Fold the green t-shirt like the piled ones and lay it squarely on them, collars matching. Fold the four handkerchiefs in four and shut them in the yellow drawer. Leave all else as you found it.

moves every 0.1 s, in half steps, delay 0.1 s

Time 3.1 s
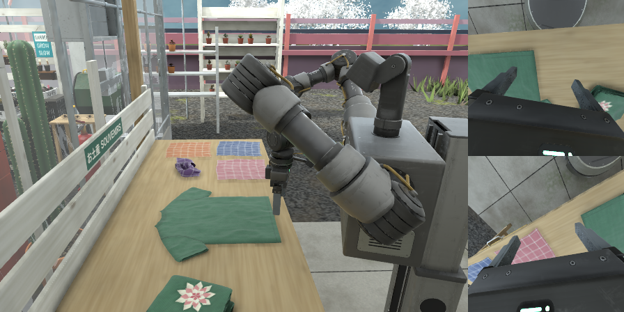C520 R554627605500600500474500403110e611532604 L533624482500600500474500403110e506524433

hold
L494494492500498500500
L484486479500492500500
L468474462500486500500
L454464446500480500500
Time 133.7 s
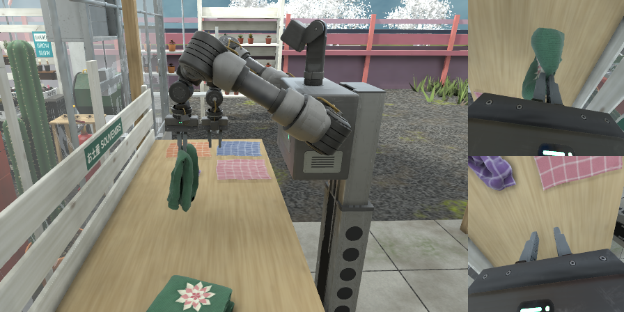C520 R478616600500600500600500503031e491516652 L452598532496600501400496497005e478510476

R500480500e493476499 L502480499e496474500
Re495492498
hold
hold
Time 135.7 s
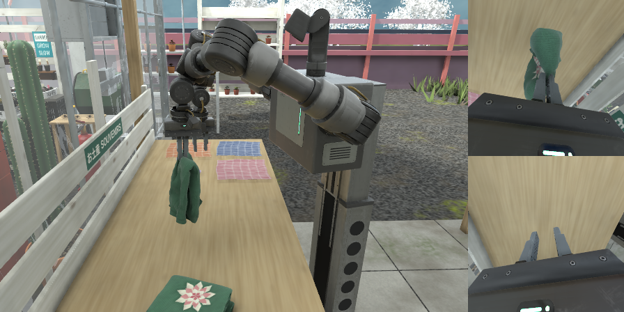C520 R465613573500600500596500528031e463513626 L457594501496600499404496471005e496507453

hold
hold
hold
hold
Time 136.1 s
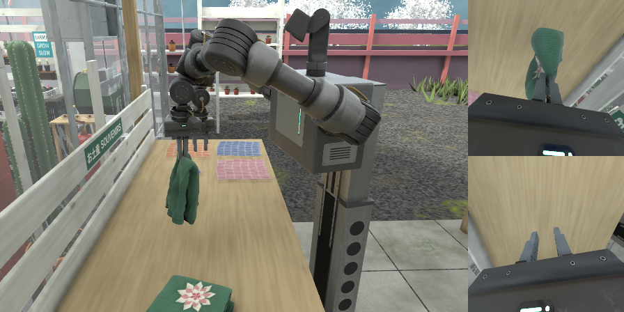C520 R465612572500600500596500528031e463513626 L457594501496600500404496471005e496507453

hold
L501500493500504500500
L502500484500510500500
L501498473500516500500
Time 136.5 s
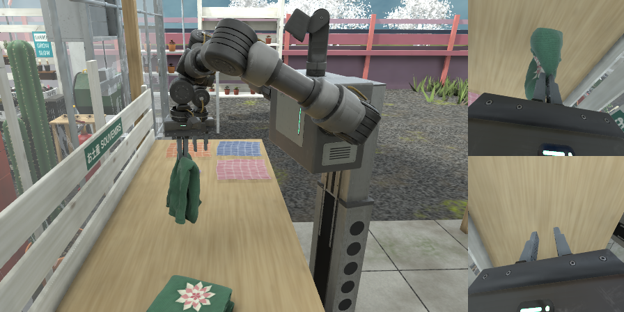C520 R465612572500600500596500528031e463513626 L457594500496600500404496473005e496507452

L501498469500522500500
L502498466499524498500
L502498466499524498500
L502498466500524500500
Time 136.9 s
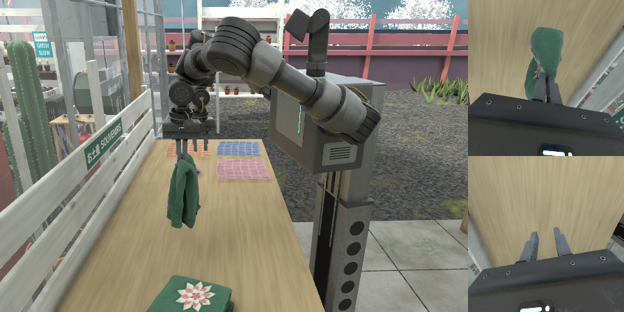C520 R465612572500600500596500528031e463513626 L458594494497600500401497488005e498506447

L502498464500524500500
L502498464500524500500
L502498464499524498500
L502500466499524498500
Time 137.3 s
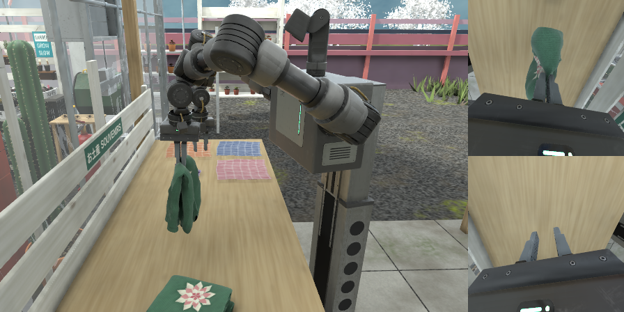C520 R465612572500600500596500528031e463513626 L458594486497600500400497505005e500505441

L502500466500524500500
L502500466500524500500
L503498463498524501500e514488483
L504498465497524499500
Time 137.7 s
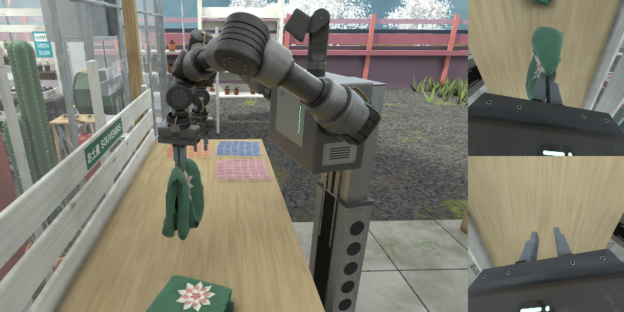C520 R465612572500600500596500528031e463513626 L458594479498600501403498522004e502504436

L502498466499524498500
L501500467500524500500
L502500464500524500500
L503498463500524500500
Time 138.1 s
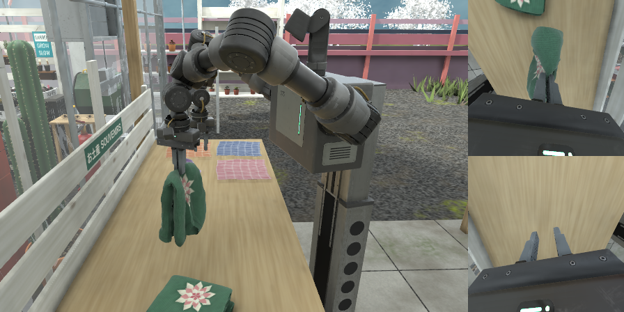C520 R465612572500600500596500528031e463513626 L459594472498600500408498539004e505503432

L504498465499524498500
L502498466499524498500
L502500466500524500500
L501500467500524500500
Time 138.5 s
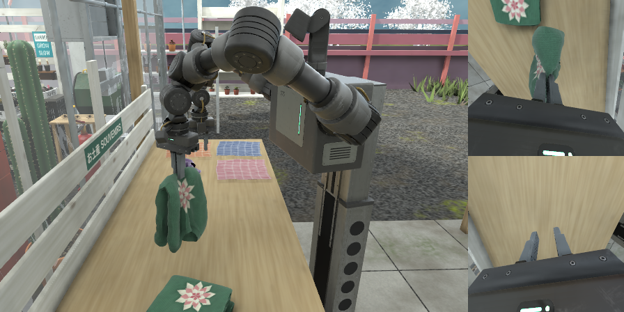C520 R465612572500600500596500528031e463513626 L459594465499600501416499554004e507502428

L502500464498524501500
L502498464498524501500
L503498468499524498500
L502500479499516498500
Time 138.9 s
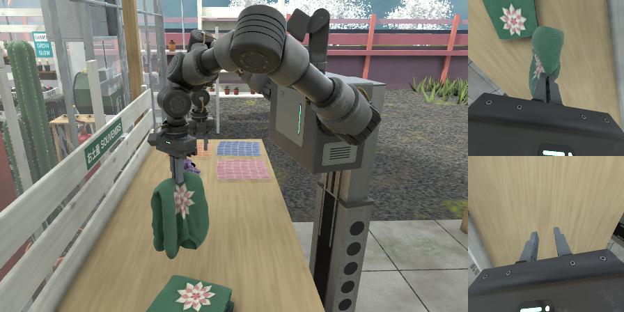C520 R465612572500600500596500528031e463513626 L460594458499600500426499568004e510502424

hold
hold
hold
L502498486500508500500
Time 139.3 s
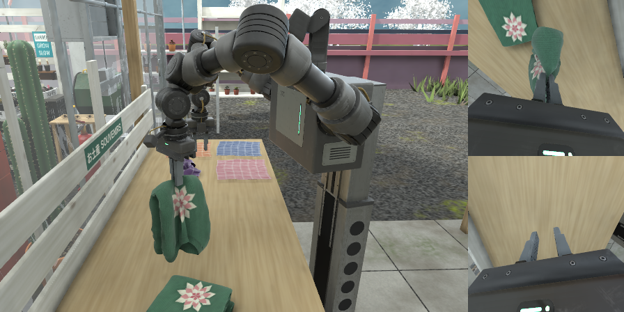C520 R465612572500600500596500528031e463513626 L460594456500600500430500571004e510502424

L503498472502518499500
L503498463502524499500e512508473
L502500464500524500500e510510474
L501500462500524500500e510512474
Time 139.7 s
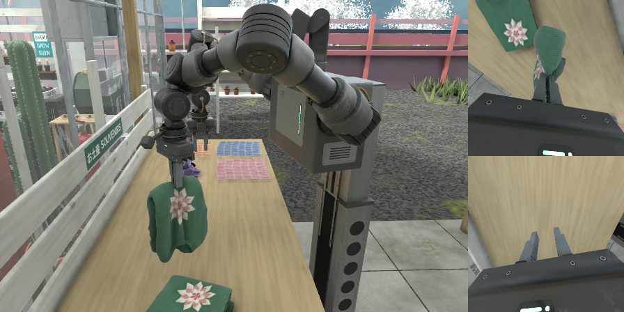C520 R465612572500600500596500528031e463513626 L460594450500600501439499579004e512503420

L502500460498524501500e511514471
L504500455498524501500
L504500450500524500500
L503500448500524500500
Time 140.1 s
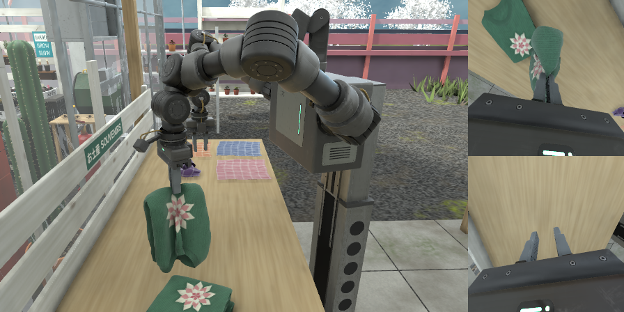C520 R465612572500600500596500528031e463513626 L461594442500600500454500589004e515505414

L502500446500524500500e517508475
L502500446498524501500e514516472
L503502448500524500500
L503502448500524500500
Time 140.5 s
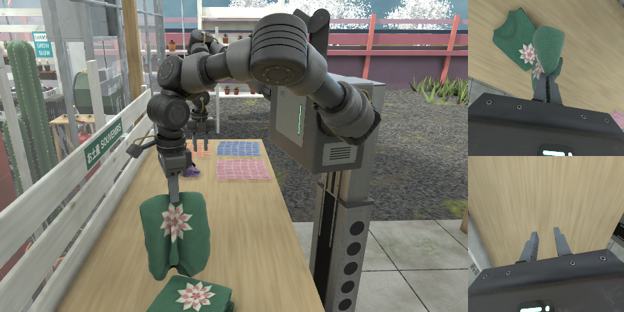C520 R465612572500600500596500528031e463513626 L461594431500600500470500595004e518507409

L505502447500524500500
L503500448498524501500
L503502448498524501500
L503502448498524501500e512516477
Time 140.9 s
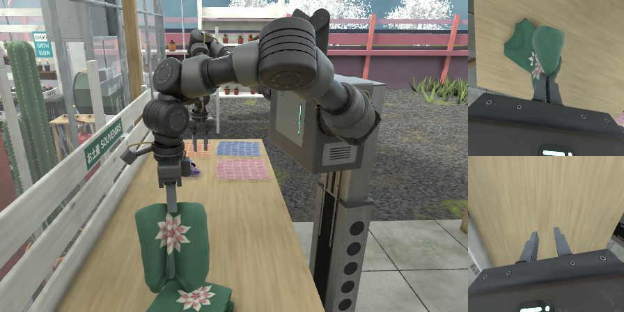C520 R465612572500600500596500528031e463513626 L462595420500600500486500599004e521508405

L503504448500524500500
L502504446500524500500
L502502446500524500500
L503500448500526500500
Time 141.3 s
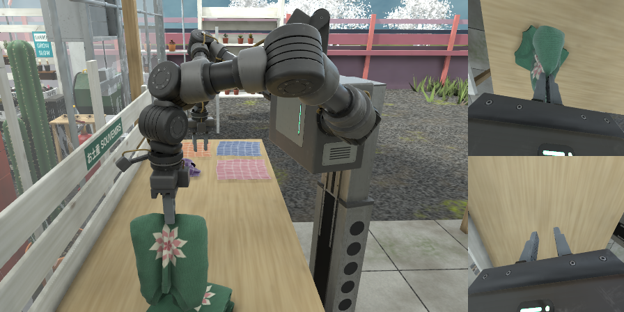C520 R465612572500600500596500528031e463513626 L463595409500600500504500600004e523510402

L504502450498526501500
L503504448498524501500e505514487
L503504448500522500500e503516488
L503504457500518500500
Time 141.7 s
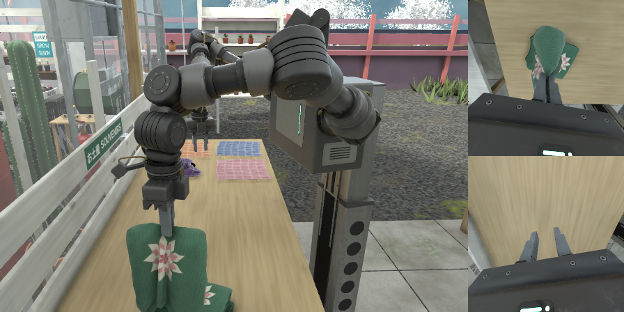C520 R465612572500600500596500528031e463513626 L463596398500600500521500598004e525512399

L502502471500514500500
L502500486498508501500
hold
L500498500500502500500
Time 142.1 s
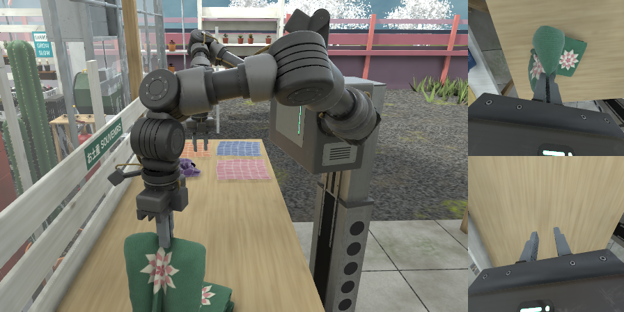C520 R465612572500600500596500528031e463513626 L464597393499600500529500596004e525513399

hold
hold
hold
hold
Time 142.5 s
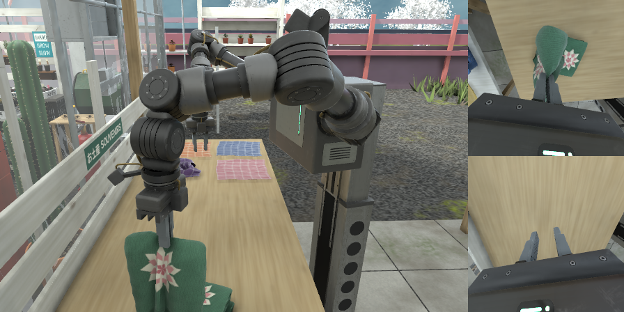C520 R465612572500600500596500528031e463513626 L464597393500600500530500596004e525513399

L501498502
hold
hold
hold
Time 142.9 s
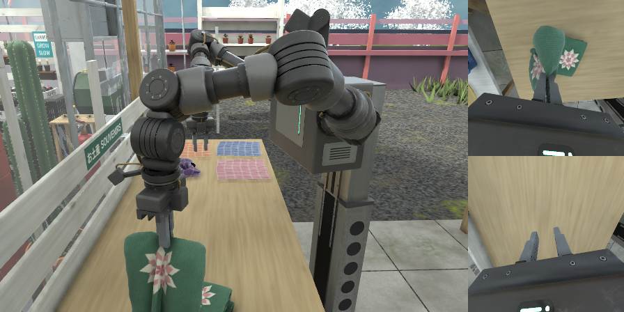C520 R465612572500600500596500528031e463513626 L464596393500600500529500596004e525513399

hold
hold
hold
hold
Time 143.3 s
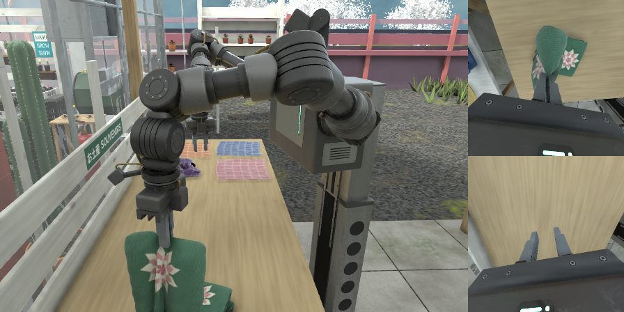C520 R465612572500600500596500528031e463513626 L464596393500600500529500596004e525513399

hold
hold
hold
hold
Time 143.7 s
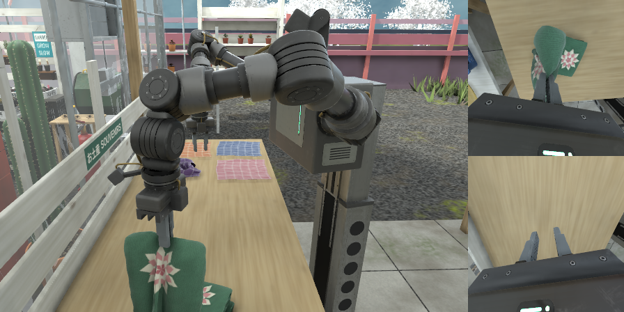C520 R465612572500600500596500528031e463513626 L464596393500600500529500596004e525513399

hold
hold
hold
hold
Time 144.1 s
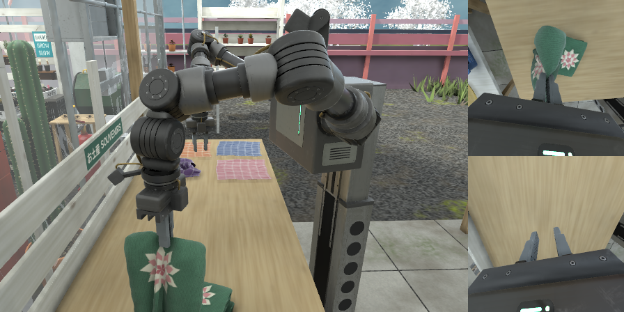C520 R465612572500600500596500528031e463513626 L464596393500600500529500596004e525513399

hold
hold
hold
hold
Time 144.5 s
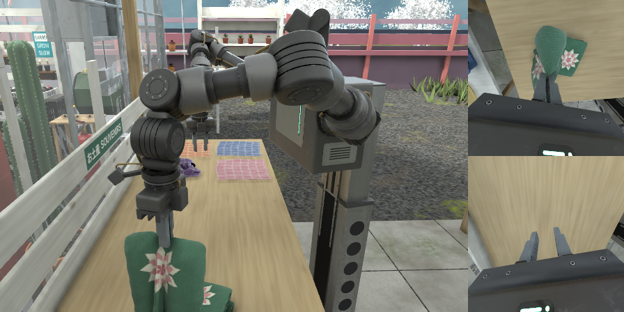C520 R465612572500600500596500528031e463513626 L464596393500600500529500596004e525513399

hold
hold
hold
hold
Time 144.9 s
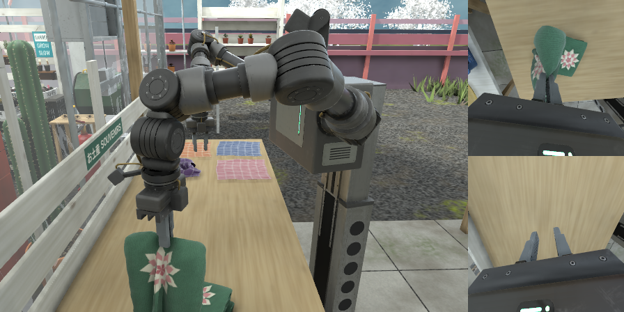C520 R465612572500600500596500528031e463513626 L464596393500600500529500596004e525513399

L497500493
L494500483
L491502471
L490504463
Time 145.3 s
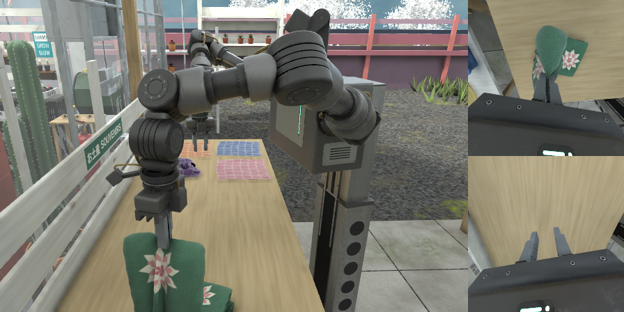C520 R465612572500600500596500528031e463513626 L463596391500600500530500596004e523513400

L488506459
L488506459e476524504
L487510460497500499500e473528508
L487512462
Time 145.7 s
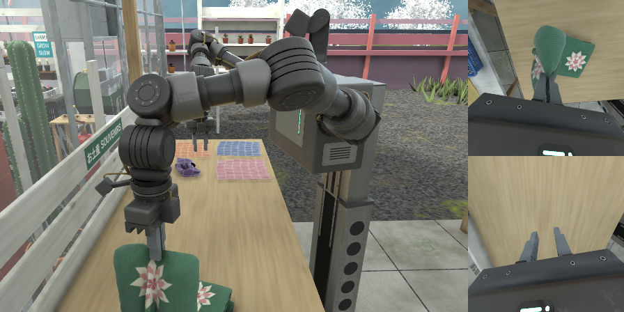C520 R465612572500600500596500528031e463513626 L461598382500600501529500596004e519518401

L490516463
L489520466
L491526469
L495532478
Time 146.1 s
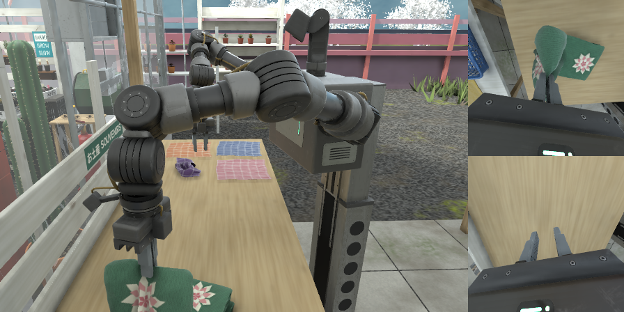C520 R465612572500600500596500528031e463513626 L458602375500600500529500596004e514523403

L499534498e499530487
L505532515
L510522528496500502500
L514512536495500502500
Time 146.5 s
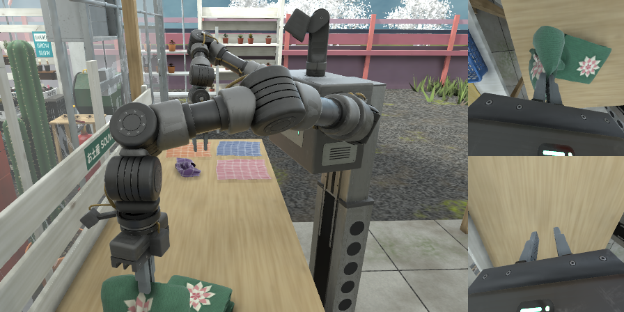C520 R465612572500600500596500528031e463513626 L458609375500600499529501596004e516527399

L513504540493500503500
L513504540493500503500
L511508539491502504500
L510512537490502502500
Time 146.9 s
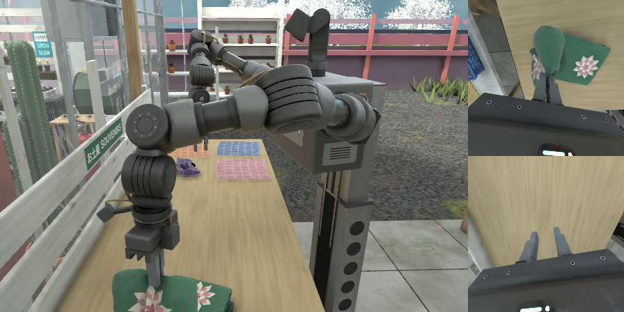C520 R465612572500600500596500528031e463513626 L461610383498600493529507595004e522525395

L512514536490500502500
L512514536488500503500
L512514536488500503500
L511514534490500502500
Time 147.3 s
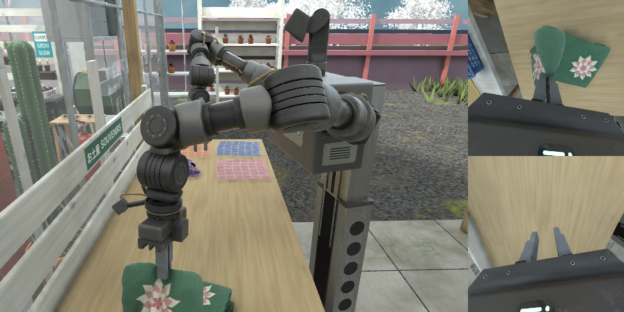C520 R465612572500600500596500528031e463513626 L463613390496599485529515594004e523525394

L510514528493500503500
L507510521495500502500
L505506511
hold
